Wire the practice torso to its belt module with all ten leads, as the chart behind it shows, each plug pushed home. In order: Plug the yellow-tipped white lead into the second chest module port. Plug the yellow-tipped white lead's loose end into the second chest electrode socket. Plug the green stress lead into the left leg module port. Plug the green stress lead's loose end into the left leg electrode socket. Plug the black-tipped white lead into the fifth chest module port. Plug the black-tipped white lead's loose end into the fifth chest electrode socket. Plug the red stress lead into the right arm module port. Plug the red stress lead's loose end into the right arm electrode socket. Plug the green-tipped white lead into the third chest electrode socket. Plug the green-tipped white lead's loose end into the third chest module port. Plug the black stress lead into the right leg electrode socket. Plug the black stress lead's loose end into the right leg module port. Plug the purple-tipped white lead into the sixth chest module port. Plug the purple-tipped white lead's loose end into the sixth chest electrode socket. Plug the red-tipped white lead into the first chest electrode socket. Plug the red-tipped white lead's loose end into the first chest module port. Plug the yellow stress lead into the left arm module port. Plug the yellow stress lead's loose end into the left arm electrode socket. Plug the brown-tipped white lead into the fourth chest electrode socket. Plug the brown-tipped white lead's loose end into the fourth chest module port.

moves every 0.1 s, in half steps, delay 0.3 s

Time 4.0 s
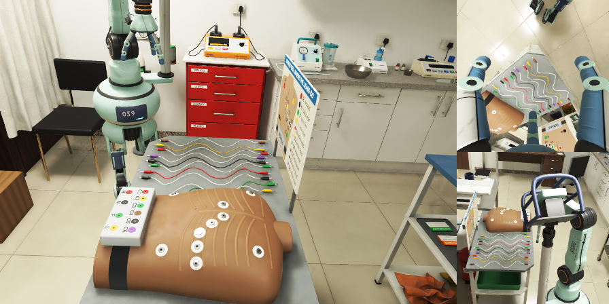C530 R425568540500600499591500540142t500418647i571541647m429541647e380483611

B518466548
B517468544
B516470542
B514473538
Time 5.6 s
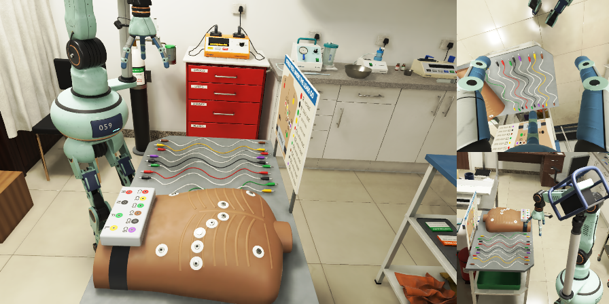C530 R428568523501600500569500573142t500418647i571541647m429541647e359483572

B506486513
B507483516
B508481519
B509478522
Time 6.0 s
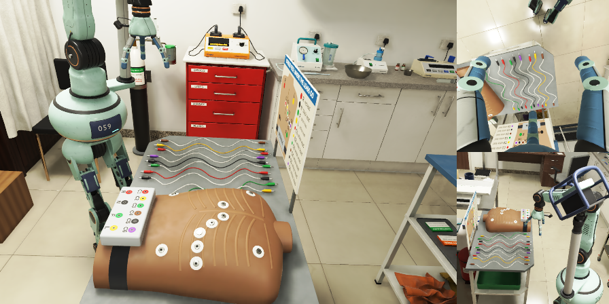C530 R428568521501600499567500574142t500418647i571541647m429541647e358483568

B510476524
B512474525
B513472527
B513470530
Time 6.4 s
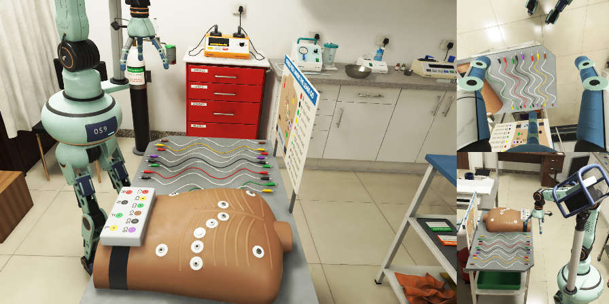C530 R428568517501600499563500578142t500418647i571541647m429541647e355483560

B514468532
B515466533
B516465534
B516464535
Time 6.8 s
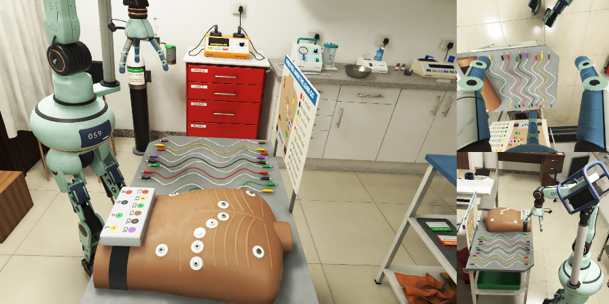C530 R428568510501600500556500583142t500418647i571541647m429541647e352483547

B517463537
B517463537
B517462538
B517461539
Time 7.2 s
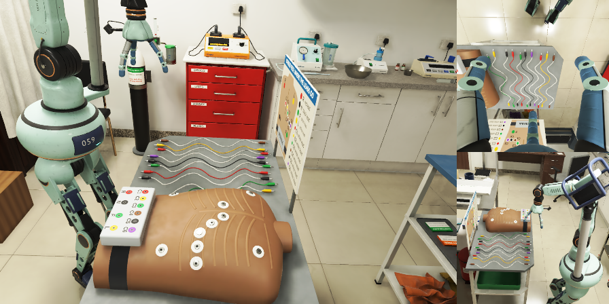C530 R429568502501600500547500588142t500418647i571541647m429541647e350483530

B518461539
B517462538
B517462538
B517462537
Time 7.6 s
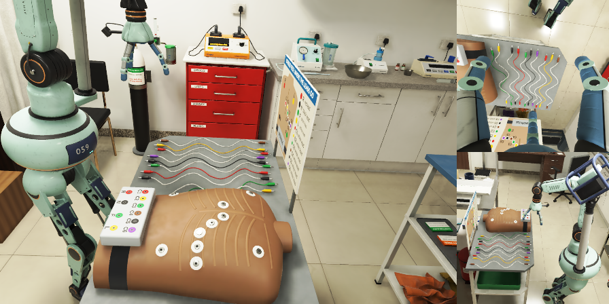C530 R432568494501600500536500593142t500418647i571541647m429541647e349483512

B517463536
B516464536
B515467534
B514468532
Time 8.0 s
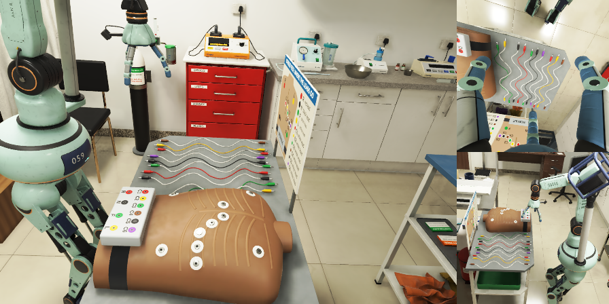C530 R435567485501600500525500597142t500418647i571541647m429541647e351483494

B514469530
B513470529
B512472527
B511475525
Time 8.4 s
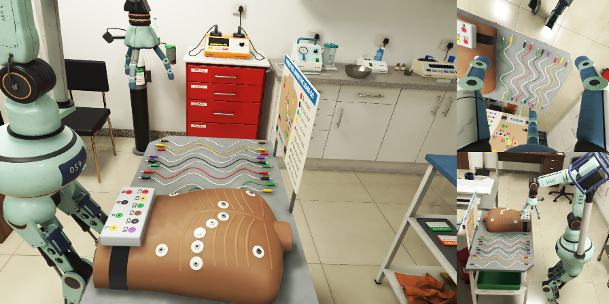C530 R439568478501600500515500599142t500418647i571541647m429541647e354483478

B510478522
B509480520
B508482518
B506485515
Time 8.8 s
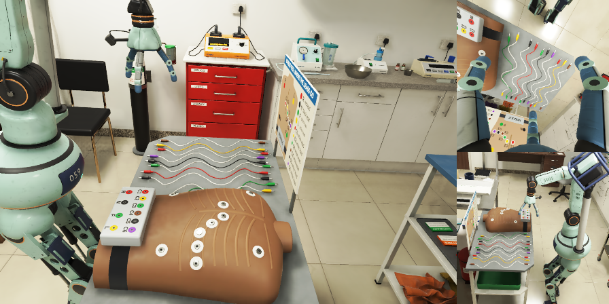C530 R442568472501600500507500600142t500418647i571541647m429541647e358483465

B505487512
B504490509
B503494506
B501497503
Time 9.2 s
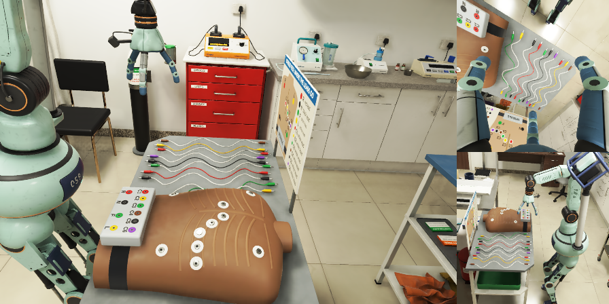C530 R445568469501600500501500600142t500418647i571541647m429541647e361483457

hold
hold
hold
hold
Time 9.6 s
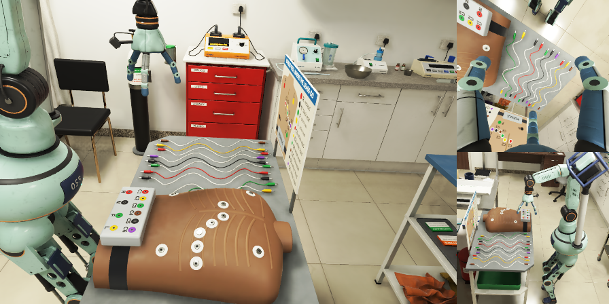C530 R446568467501600500499500600142t500418647i571541647m429541647e362483454

R506482499t500504500i496498500m504498500
R515464498500502500500t500512500i490494500m510494500
R539464495504512500500i490494500m510494500
R565474491506524499500t500510499i491495499m509495499
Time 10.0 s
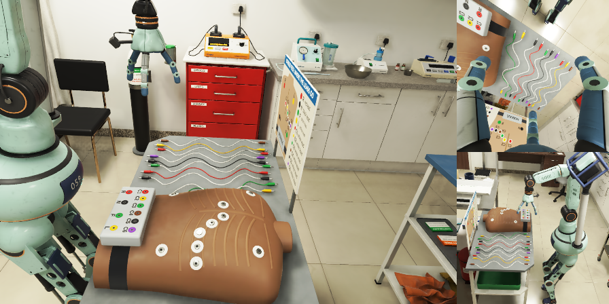C530 R446568467501600500499500600142t500418647i571541647m429541647e362483454

R586492487511538498500t500506500i491495500m509495500
R597510485512548497500t500505500i490495500m510495500
R592524485514552496500t500505500i490494500m510494500
R586532487516554495500t500507500i490494500m510494500
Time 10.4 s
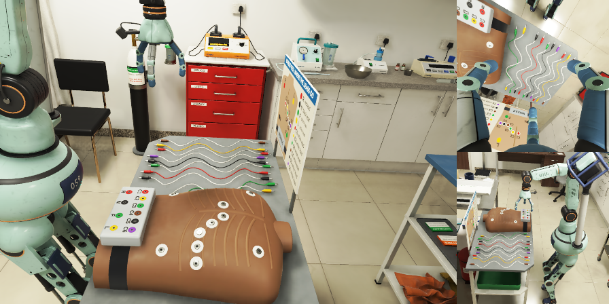C530 R454560466502600503508497600121t500431647i559534647m441534647e368483455

R578536489516556495500t500508500i490494500m510494500
R572538491516556495500t500508500i490494499m510494499
R567542491516556495500t500508500i490494495m510494495
R562546490514556496500t500509500i490494491m510494491
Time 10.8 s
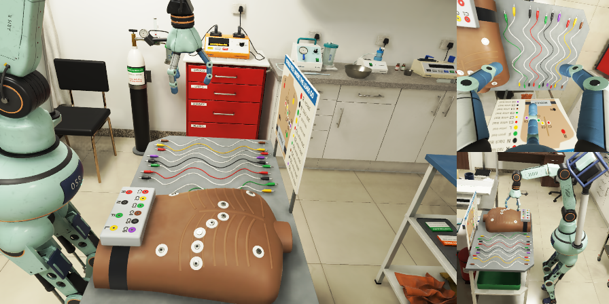C530 R474565463506599512545487588099t500438647i548528647m452528647e385487455

R560546491514556496500t500509500i488493487m512493487
R557548493515556493500t500511495i490494490m510494490
R552552493515558493500t500512491i490495495m509495495
R550554493516558495500t500512489i491495499m509495499
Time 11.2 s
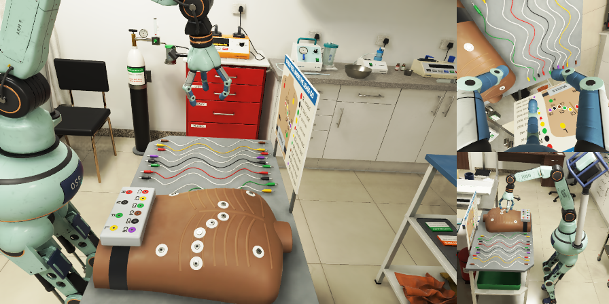C530 R489574461515597519577477560071t500449647i535520642m465520642e396492453

R550556493516556495500t500513491i495497500m505497500
R548556494514556496500i496497500m505497500
R546560495514558496500t500507497
R545562496516556495500t500505499
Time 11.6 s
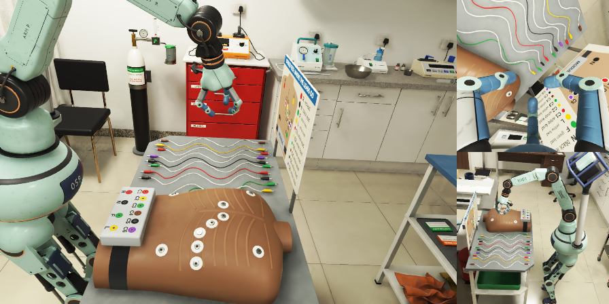C530 R502584459526594521593470519042t500464638i522513633m477513633e404496452

R545568496516556495500t500505500
R545574496516558495500t500505500
R546580498514558496500t500504499i497499498m503498498
R544584499513556494500t500500499i499500499m500500499
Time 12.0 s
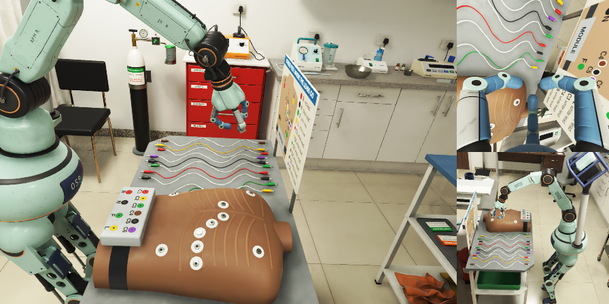C530 R513597458537591519592468476029t500474633i519510633m482510633e412501452

R543590497513552494500t500501500m499500500
R540592496511546495500i501501501
R534588498508532497500
R529578501505520497500
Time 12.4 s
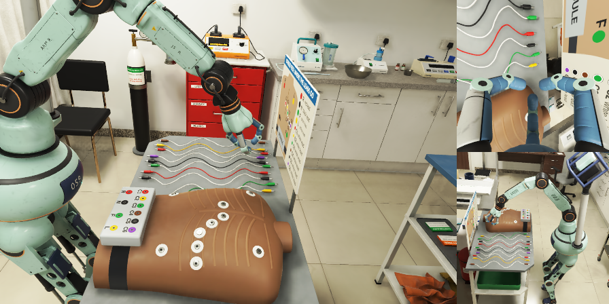C530 R523614457545588511572471437023t500479632i517510632m484509632e422510453

R522568501
R515556502
R513542502
R508530502
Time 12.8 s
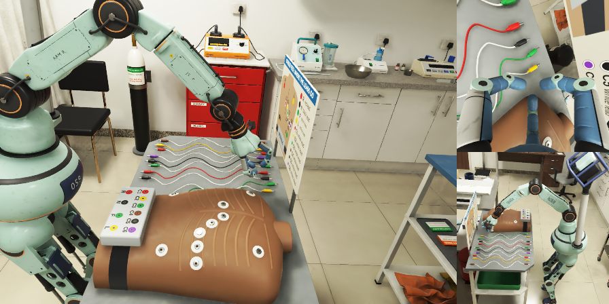C530 R531633456549587505552475418025t500480633i518510633m482510632e433523454

R503516501
hold
hold
hold
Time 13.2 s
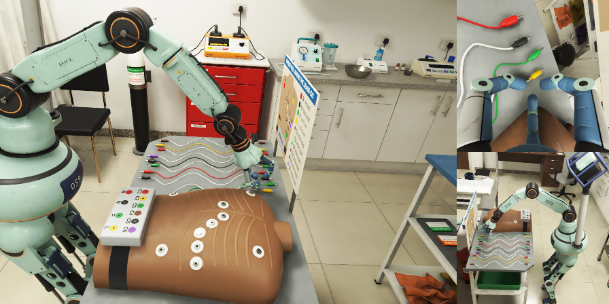C530 R534643456549587505552475418025t500480633i518510633m482510632e438531454

hold
R502502499500502500500
R505504497
R508506497500504500500
R508506497500504500500
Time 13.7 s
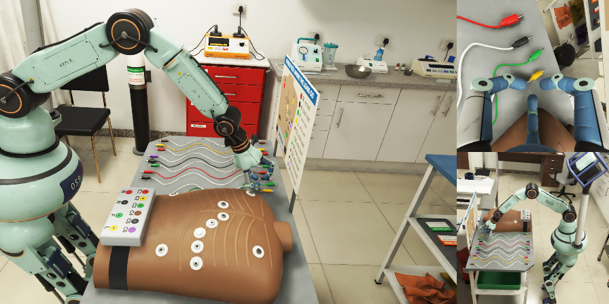C530 R534643456550587505552475418025t500480633i518510633m482510632e438531454

R508506497500504500500
R508506497500504500500
R508506497500504500500
R508506497500504500500
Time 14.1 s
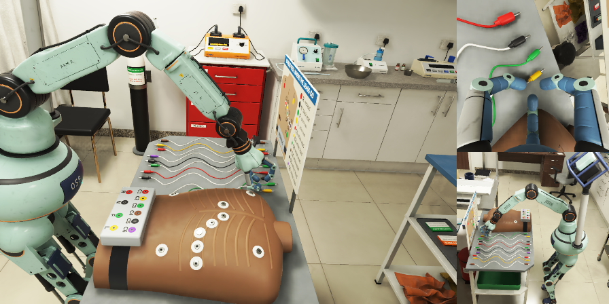C530 R536645455550587504550475417025t500480633i518510633m482510632e439533454

R508506497500504500500
R508506497500504500500
R508506497500504500500
R506508499500504500500
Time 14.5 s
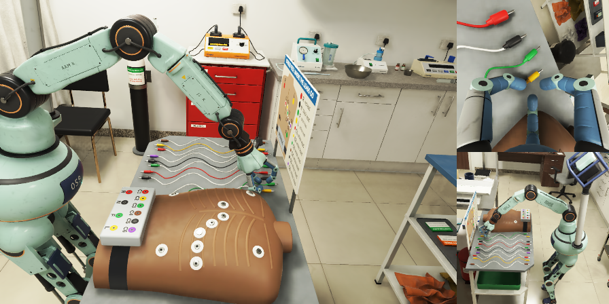C530 R537646455550587502547475415025t500480633i518510633m482510632e440535454

R505508497499504498500
R503508498
R503508501500500500500
R501508502
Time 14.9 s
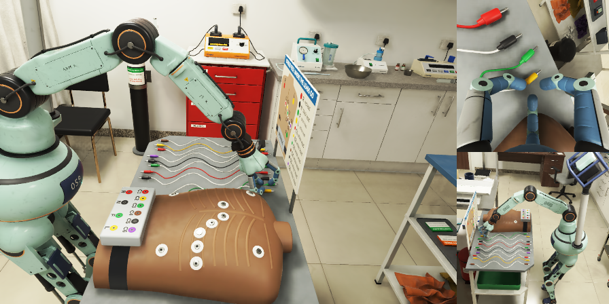C530 R539648454550587501545475414025t500480633i518510633m482510632e441537454

R500508500
R500508500
R502508499
R500508500
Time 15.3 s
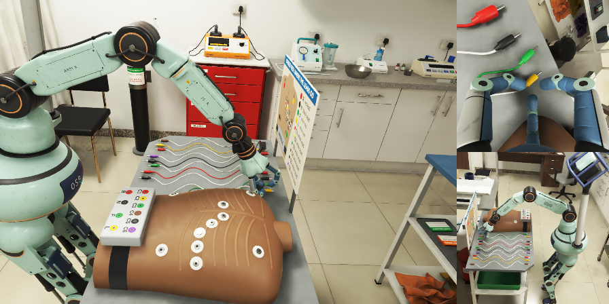C530 R540649454550587500544475414025t500480633i518510633m482510632e442539454

hold
R500504500
R500504500
R500504500
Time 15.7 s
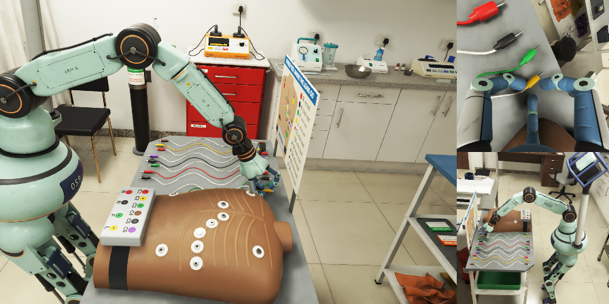C530 R540651454550587500544475414025t500480633i518510633m482510632e442540454

R500504500
R500504500
R500504500
R500506500
